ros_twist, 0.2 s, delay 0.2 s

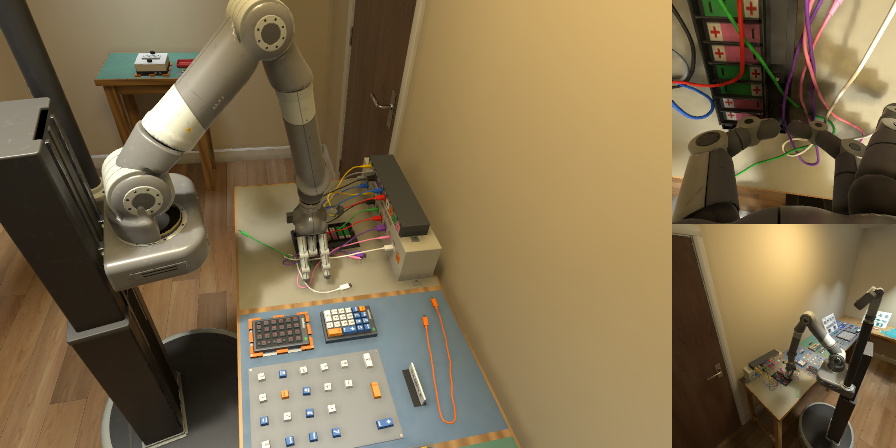R 450 64 833, 0 7 -100, -14 -99 -7, 9, tips 0 -17 158, 30 125 157, 0 15 160, -30 125 157. Base. Camera 149 -727 1716, 33 66 -68, 92 -39 7

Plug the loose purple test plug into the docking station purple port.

twist: {linear: {x: -0.001, y: 0.000, z: -0.022}, angular: {x: 0.00, y: 0.00, z: 0.00}}
gripper: {position: 0.009}
thumb: {thumb_x: 0.000, thumb_y: 0.000, thumb_z: 0.000}
index: {index_x: 0.000, index_y: 0.000, index_z: 0.000}
middle: {middle_x: 0.000, middle_y: 0.000, middle_z: 0.000}
ring: {ring_x: 0.000, ring_y: 0.000, ring_z: 0.000}
cmd_vel: {linear: {x: 0.000, y: 0.000}, angular: {z: 0.00}}
